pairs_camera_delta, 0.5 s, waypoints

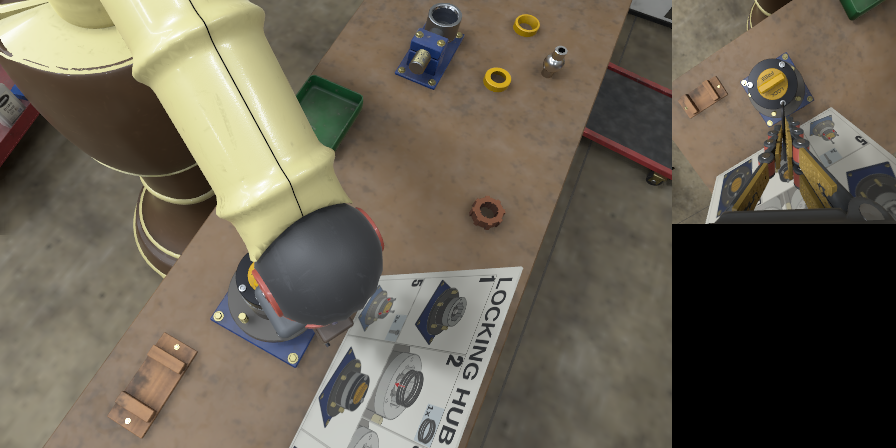R -36 106 553, -9 30 95, 84 -49 23, 4. Camera 726, 1 -40 -91

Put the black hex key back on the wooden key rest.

position x=-2 y=-4 z=-1 rotation rx=-3.8 ry=+2.1 rz=-0.9 grip=-4
